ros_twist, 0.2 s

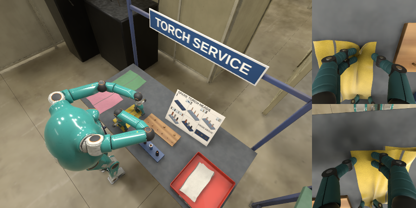R 289 -94 868, 0 2 -100, 2 100 2, 34, tips 0 -26 146, 12 25 147, -12 25 146. L 490 -87 867, -1 1 -100, -1 -100 -1, 34, tips 0 26 145, 12 -25 147, -12 -24 146. Base. Camera -1 -768 2166, 42 40 -82, 70 -72 0

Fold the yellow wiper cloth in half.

right_twist: {linear: {x: -0.001, y: 0.001, z: 0.042}, angular: {x: 0.00, y: 0.00, z: -0.04}}
right_gripper: {position: 0.035}
right_thumb: {thumb_x: 0.000, thumb_y: 0.000, thumb_z: 0.000}
right_index: {index_x: 0.000, index_y: 0.000, index_z: 0.000}
right_middle: {middle_x: 0.000, middle_y: 0.000, middle_z: 0.000}
left_twist: {linear: {x: 0.001, y: 0.003, z: 0.045}, angular: {x: -0.02, y: 0.03, z: -0.04}}
left_gripper: {position: 0.034}
left_thumb: {thumb_x: 0.000, thumb_y: 0.000, thumb_z: 0.000}
left_index: {index_x: 0.000, index_y: 0.000, index_z: 0.000}
left_middle: {middle_x: 0.000, middle_y: 0.000, middle_z: 0.000}
cmd_vel: {linear: {x: 0.000, y: 0.000}, angular: {z: 0.00}}
